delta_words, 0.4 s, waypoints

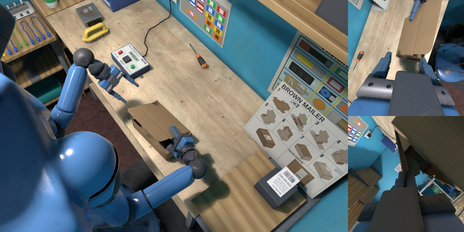R -4 1052 536, -42 28 86, -42 79 -46, 10. L -182 931 651, 66 74 -16, -62 41 -67, 72. Base. Camera 1188, 0 87 50, 100 0 0

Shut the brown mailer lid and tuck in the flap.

R down 6 near 2 tipaway 2 tipright 1 close 10 L right 70 down 1 near 74 tipaway 2 B500500500
